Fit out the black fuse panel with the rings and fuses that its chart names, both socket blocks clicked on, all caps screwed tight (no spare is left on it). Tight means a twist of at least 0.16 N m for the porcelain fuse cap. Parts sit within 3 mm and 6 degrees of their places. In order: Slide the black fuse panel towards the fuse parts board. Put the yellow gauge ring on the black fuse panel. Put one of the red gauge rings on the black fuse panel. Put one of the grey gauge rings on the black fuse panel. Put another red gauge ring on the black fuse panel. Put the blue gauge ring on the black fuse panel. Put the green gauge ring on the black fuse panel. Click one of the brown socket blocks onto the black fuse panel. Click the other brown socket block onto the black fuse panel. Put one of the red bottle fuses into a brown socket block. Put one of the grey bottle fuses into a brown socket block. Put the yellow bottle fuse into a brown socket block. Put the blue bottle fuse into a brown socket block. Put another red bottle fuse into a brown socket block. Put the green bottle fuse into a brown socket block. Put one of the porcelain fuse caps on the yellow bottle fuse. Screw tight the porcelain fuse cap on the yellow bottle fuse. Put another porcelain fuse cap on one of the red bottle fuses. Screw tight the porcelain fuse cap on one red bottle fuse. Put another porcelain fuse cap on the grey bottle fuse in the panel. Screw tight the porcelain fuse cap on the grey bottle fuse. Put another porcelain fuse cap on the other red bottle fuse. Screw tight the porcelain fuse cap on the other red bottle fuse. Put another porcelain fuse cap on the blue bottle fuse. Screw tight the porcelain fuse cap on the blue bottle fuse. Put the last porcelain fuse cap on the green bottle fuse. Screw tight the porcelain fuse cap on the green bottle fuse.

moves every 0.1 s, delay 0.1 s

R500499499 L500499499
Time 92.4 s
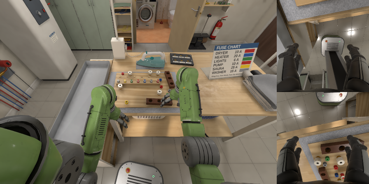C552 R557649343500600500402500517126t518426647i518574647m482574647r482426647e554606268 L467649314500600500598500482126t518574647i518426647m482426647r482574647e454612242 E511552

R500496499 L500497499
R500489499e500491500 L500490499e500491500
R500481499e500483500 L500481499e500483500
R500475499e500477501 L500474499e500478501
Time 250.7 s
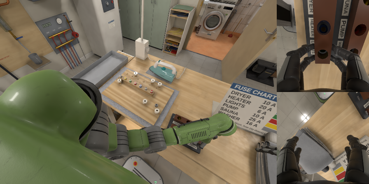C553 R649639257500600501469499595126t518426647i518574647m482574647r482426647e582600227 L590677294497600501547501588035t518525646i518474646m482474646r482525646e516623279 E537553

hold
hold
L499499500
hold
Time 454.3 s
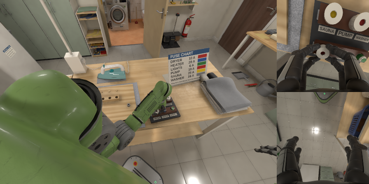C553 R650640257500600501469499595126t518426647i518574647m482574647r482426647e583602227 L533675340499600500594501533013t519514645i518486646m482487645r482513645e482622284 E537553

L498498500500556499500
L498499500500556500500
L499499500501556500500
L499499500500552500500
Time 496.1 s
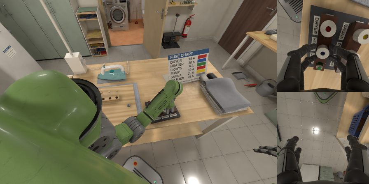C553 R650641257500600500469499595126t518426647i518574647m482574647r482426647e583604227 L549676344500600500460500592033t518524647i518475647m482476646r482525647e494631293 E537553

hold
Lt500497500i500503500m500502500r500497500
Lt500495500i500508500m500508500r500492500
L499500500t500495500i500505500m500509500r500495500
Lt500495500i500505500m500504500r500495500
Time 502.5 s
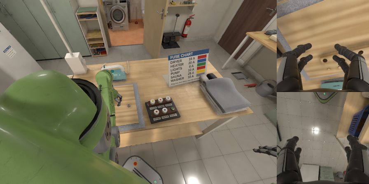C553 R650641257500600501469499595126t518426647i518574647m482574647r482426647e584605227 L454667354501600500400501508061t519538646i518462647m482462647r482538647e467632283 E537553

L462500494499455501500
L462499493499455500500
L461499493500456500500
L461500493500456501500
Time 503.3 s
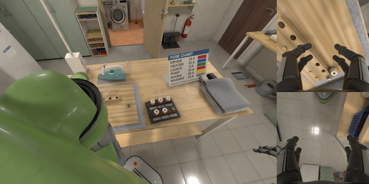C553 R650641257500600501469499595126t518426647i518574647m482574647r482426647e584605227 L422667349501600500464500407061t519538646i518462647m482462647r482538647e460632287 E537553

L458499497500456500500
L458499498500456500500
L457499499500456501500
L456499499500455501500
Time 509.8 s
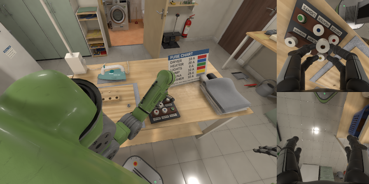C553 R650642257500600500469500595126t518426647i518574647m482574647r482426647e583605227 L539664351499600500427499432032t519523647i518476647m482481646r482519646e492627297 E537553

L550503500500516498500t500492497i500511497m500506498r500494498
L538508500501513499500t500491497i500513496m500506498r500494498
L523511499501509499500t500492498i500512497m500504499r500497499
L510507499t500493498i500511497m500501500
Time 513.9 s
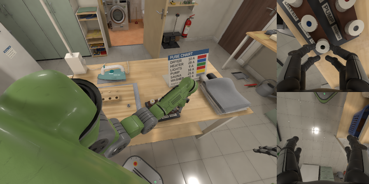C553 R649642257500600500469499595126t518426647i518574647m482574647r482426647e583605227 L568675347500600500538500592031t518522646i518476647m482486644r482515645e508621300 E537553

L494500495500542500500
L494500496500535500500
L496500498500519499500i499510497r500499499
L497500500500506499500
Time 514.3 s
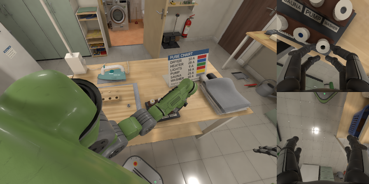C553 R650642257500600501469499595126t518426647i518574647m482574647r482426647e583604227 L567675345499600500580500560031t518523647i518477647m482486644r482515645e506621299 E537553

Lt500493498i499510497m500501500
Lt500492498i499511497m500502500r500498500
Lt500495499i499506498m500501500r500499500
L499499500t500499500i500501500m500499500r500501500
Lt500501500i500499500m500498500r500502500
Lt500502500i500499500m500497500r500503500
Lt500502500i500498500m500497500r500503500
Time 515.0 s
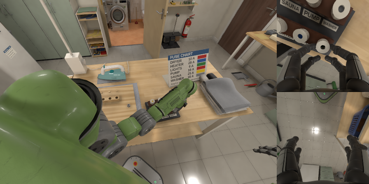C553 R650642257500600501469499595126t518426647i518574647m482574647r482426647e583605227 L567675345500600500581500559033t518524647i518475647m482486644r482514644e506621298 E537553

Lt500503500i500498500m500496500r500504500
Lt500506500i500494500m500489502r500511502
Lt500504500i500496500m500489502r500511502
L497499501m500491502r500510502
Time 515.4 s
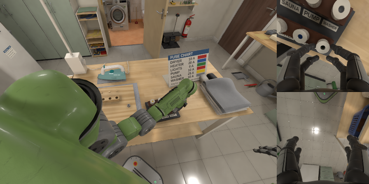C553 R650642257500600500469499595126t518426647i518574647m482574647r482426647e583604227 L567675345500600500581500559040t518528647i518472647m482481645r482519644e506621298 E537553

L494499505m500495501
L492499508
L492500508m500498500
L493500507500490500500r500501500
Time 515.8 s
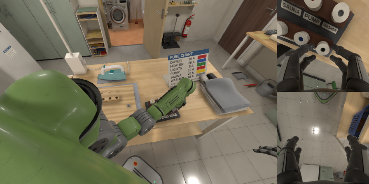C553 R650642257500600501469499595126t518426647i518574647m482574647r482426647e583604227 L565675346500600500581500559044t518530647i518470647m482472646r482529646e505621299 E537553

L495499504500471501500
L498499501500454501500
L499499499500447500500
L499499499500447500500
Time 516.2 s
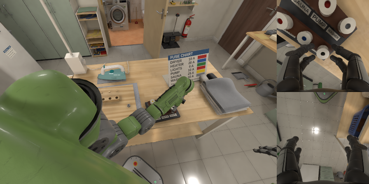C553 R650642257500600500469499595126t518426647i518574647m482574647r482426647e583604227 L564675348499600500555501584044t518530647i518470647m482470646r482530646e505622300 E537553

L499499500500447500500
L499499500500447500500
L499500500500446500500
L498500499500446500500
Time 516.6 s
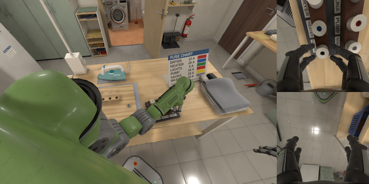C553 R650642257500600501469499595126t518426647i518574647m482574647r482426647e583605227 L564674348500600500482500598044t518530647i518470647m482470646r482530646e505624300 E537553

L499499500500447500500
L499499500500447500500
L499499500500446500500
L498499499500446500500
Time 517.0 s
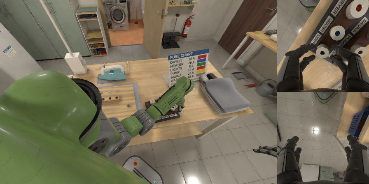C553 R650642257500600501469499595126t518426647i518574647m482574647r482426647e583605227 L564675348500600500419500559044t518530647i518470647m482470646r482530646e505626300 E537553

L498499499500447500500
L498500499500447500500
L499499500500447500500
L499499500500447500500
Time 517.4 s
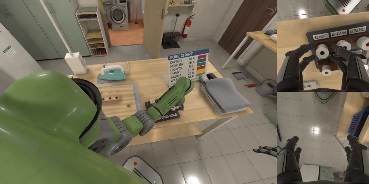C553 R650642257500600501469499595126t518426647i518574647m482574647r482426647e583605227 L564675348500600500401500487044t518530647i518470647m482470646r482530646e505628300 E537553

L499499500500446500500
L499499500500446500500
L498500499500447500500
L498500499500456500500
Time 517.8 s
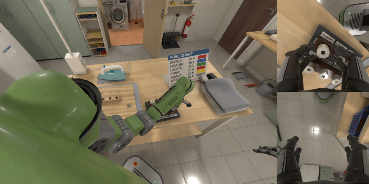C553 R650642257500600500469499595126t518426647i518574647m482574647r482426647e583605227 L564674348500600500437500422044t518530647i518470647m482470646r482530646e506629300 E537553

L499499500500476499500
L499499500
L498499499500499500500
L498499499
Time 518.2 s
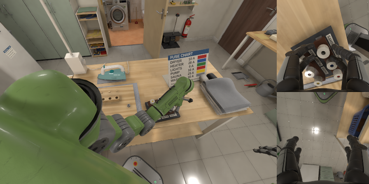C553 R650642257500600501469499595126t518426647i518574647m482574647r482426647e583605227 L564675348500600500472500404044t518530647i518470647m482470646r482530646e506630300 E537553

hold
L499500500t500494499i500506499m500505500r500495500
Lt500489499i500512499m500510500r500490500
L499501499t500488500i500513500m500512500r500488500
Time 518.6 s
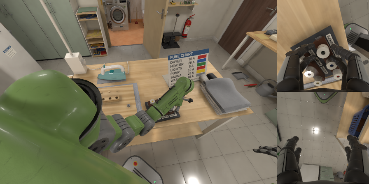C553 R650642257500600501469499595126t518426647i518574647m482574647r482426647e583605227 L564675348500600500473500404038t518527646i518473647m482473646r482527646e506629300 E537553

Li500508500m500508500r500492500
Lt500497499i500506498m500506498r500494498
Lt500492497i500512496m500512496r500488496
L498499500t500491496i500513495m500513495r500487495
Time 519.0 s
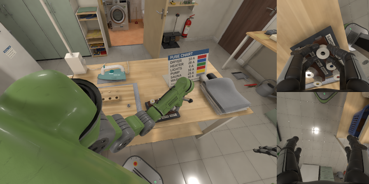C553 R650642257500600501469499595126t518426647i518574647m482574647r482426647e583604227 L564675348500600500473500404018t518517646i518483646m482483646r482517646e506630300 E537553

Lt500494498i500510496m500508497r500491497
Lt500493498i500511496m500509497r500490497
hold
L498498500500511500500
L498498500500532500500
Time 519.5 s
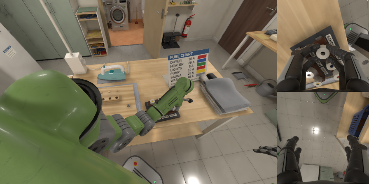C553 R649642257500600501469499595126t518426647i518574647m482574647r482426647e583604227 L564675348500600500472500404014t519515646i518485646m482486645r482515645e506630300 E537553

L498499500500549499500
L499499499500557499500t499493497i500513495m500510496r500489496
L498499500500558499500t499491496i500515493m500512495r500487494
L498499500500558500500t500490496i500517493m500514494r500486494
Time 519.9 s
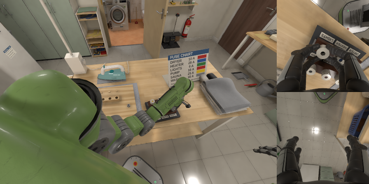C553 R649642257500600500469499595126t518426647i518574647m482574647r482426647e583604227 L564675348500600500417500444014t519514645i518485646m482487645r482514645e505629300 E537553

L498498500501558500500
L499498500501558500500t499489496i500519493m500516494r500485494
L498498499500558500500t499489496r500484494
L498498499500559500500
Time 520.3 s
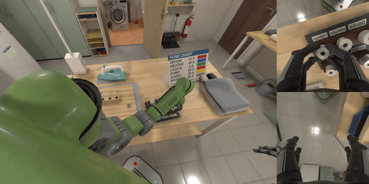C553 R649642257500600500469499595126t518426647i518574647m482574647r482426647e583604227 L564675348500600500402500522012t519514645i518486646m482488645r482513645e505628300 E537553

L498499500500559500500
L498499500500558500500
L498499500500558500500t499490496i500516493m500514494r500486494
L498499500500558500500t499491497i500515494m500513495r500487495
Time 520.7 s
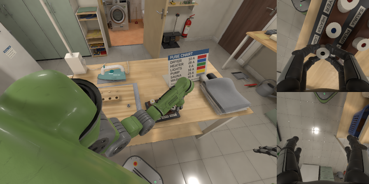C553 R649642257500600501469499595126t518426647i518574647m482574647r482426647e583604227 L564675348500600500450500587012t519513646i518485646m482487645r482513645e505626300 E537553

L498499500500558500500t499492497m500512496r500488496
L498499500500558500500i500514495m500511496r500489496
L498499500500558499500t500493497i500512495m500510496r500490496
L498499500500558499500t500494498i500511496m500509497r500491497
